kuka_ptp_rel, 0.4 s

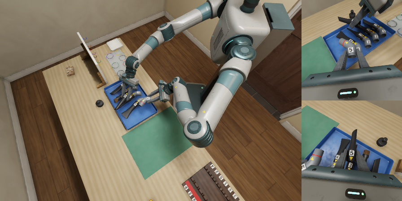R joints 69 -18 -75 47 -114 55 -4, 692 345 104, 21 55 -81, 90 -43 -5, 36. L joints 83 66 -119 142 14 -78 -74, 520 344 106, 68 11 -72, 18 -98 2, 36. Torso joints 749. Camera 449 768 995, 6 -42 -90, -99 -12 -1

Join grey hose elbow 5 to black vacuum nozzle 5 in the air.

R: PTP_REL {A1 -1.78, A2 4.79, A3 -2.28, A4 15.24, A5 -3.99, A6 2.44, A7 9.54}
R: GRIP(25.9)
L: PTP_REL {A1 -1.11, A2 -18.21, A3 4.89, A4 -3.32, A5 9.39, A6 -15.25, A7 11.46}
L: GRIP(26.6)
